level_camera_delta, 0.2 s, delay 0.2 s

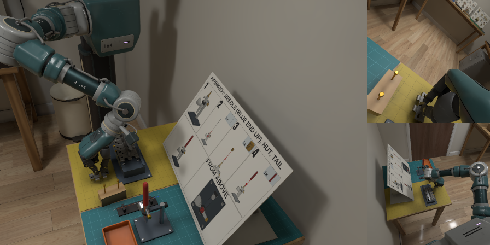R -206 667 609, 1 100 1, -91 1 -42, 0, tips 15 35 125, 17 51 125, 7 44 65, -10 41 58, -22 41 53. Camera 703, 4 61 79, 100 -7 0

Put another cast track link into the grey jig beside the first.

R514465506499447500500t501510497i501495498m500500500r500500499l501499500
